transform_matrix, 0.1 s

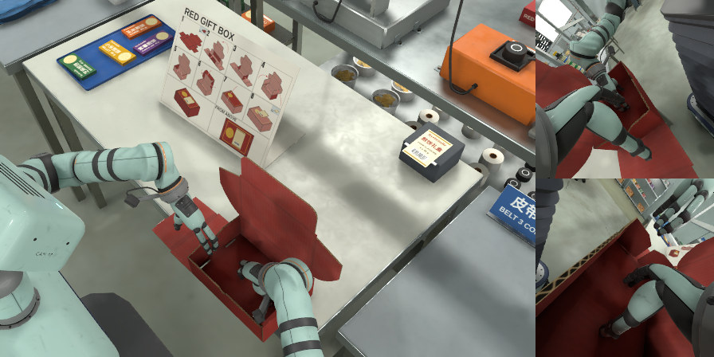R 416 -29 813, 4 3 -100, 4 100 3, 79, tips 12 -9 103, 17 81 105, 4 83 105. L 369 114 908, -3 0 -100, -18 98 0, 81, tips 13 11 103, 18 -89 104, 3 -90 105. Base. Camera 87 -444 1870, 42 46 -78, 73 -68 -1
right matrix: -0.998 0.044 0.039 0.416 0.045 0.999 0.025 -0.029 -0.038 0.027 -0.999 0.813; gripper: 0.079; thumb: 0.012 -0.009 0.103; index: 0.017 0.081 0.105; middle: 0.004 0.083 0.105
left matrix: -0.984 -0.177 -0.035 0.369 -0.177 0.984 -0.004 0.114 0.035 0.003 -0.999 0.908; gripper: 0.081; thumb: 0.013 0.011 0.103; index: 0.018 -0.089 0.104; middle: 0.003 -0.090 0.105
base: 0.000 0.000 0.000

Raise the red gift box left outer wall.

right matrix: -0.998 0.044 0.034 0.416 0.045 0.999 0.015 -0.031 -0.034 0.016 -0.999 0.804; gripper: 0.063; thumb: 0.013 -0.002 0.104; index: 0.018 0.079 0.106; middle: 0.004 0.079 0.106
left matrix: -0.983 -0.179 -0.035 0.369 -0.179 0.984 -0.003 0.113 0.035 0.004 -0.999 0.907; thumb: 0.013 0.010 0.103
